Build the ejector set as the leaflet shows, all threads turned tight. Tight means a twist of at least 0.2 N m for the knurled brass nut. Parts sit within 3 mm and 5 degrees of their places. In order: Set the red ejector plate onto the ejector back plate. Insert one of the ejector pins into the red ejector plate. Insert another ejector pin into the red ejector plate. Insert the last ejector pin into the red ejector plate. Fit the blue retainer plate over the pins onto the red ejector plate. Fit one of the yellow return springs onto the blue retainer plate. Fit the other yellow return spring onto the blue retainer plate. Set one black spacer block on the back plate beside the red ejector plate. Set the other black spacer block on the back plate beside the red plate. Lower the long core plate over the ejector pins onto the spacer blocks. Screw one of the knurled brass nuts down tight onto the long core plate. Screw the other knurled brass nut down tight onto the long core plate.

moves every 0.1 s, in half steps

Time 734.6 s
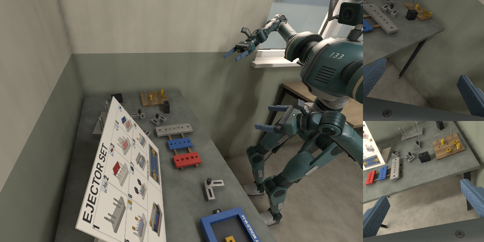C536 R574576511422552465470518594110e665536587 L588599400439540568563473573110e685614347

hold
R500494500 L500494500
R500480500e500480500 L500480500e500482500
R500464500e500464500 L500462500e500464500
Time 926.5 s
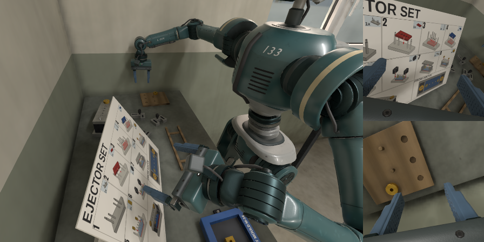C536 R451619507500600499401500485062e523544516 L493585319428540557550473582110e599599285

hold
B496502500
B485509500
B472517500
B462524500
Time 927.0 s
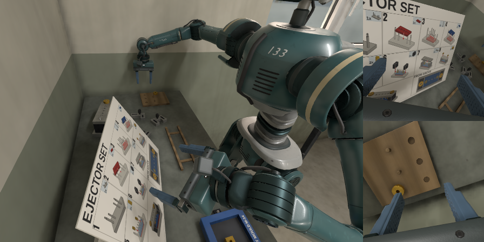C536 R455620506500600499401500485062e529544514 L497585319428540557550473582110e605599283

B459525500
B464522500
B476515500
B490506500
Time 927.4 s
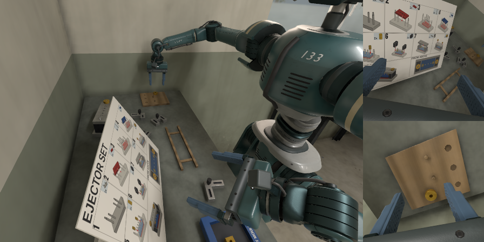C536 R474618501499600499401499485062e546544509 L516585313428540557550473582110e622599278

hold
hold
hold
hold
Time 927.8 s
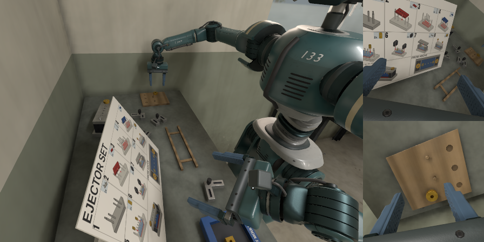C536 R474619501500600499401500485062e546544509 L516585313428540557550473582110e622599278

hold
hold
R491508523500492500500
R484518545500482500500
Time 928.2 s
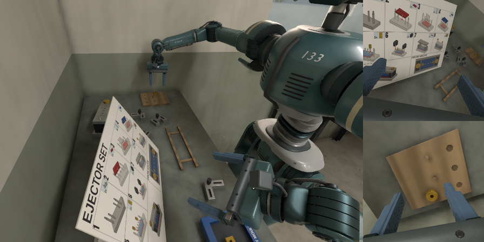C536 R474619502500600499402500483062e546544509 L517585313428540557550473582110e622599278

R480536560500474500500
R480550560500470500500
R487554542500478500500
R495550518500490500500
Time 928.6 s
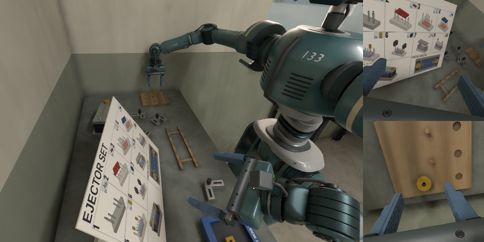C536 R470627513500600499406499466062e540547506 L517585313428540557550473582110e622599278

R499530504
R499510502
hold
hold
hold
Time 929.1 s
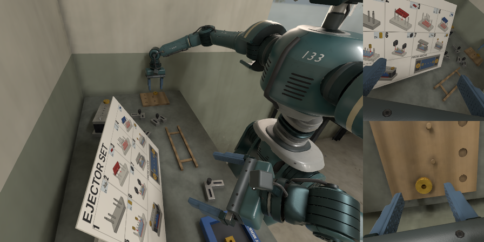C536 R470632514500600499407499464062e539548505 L517585313428540557550473582110e622599278

R500514497501498498486
R500528497501498498482
R500532497
R500526500500500500488
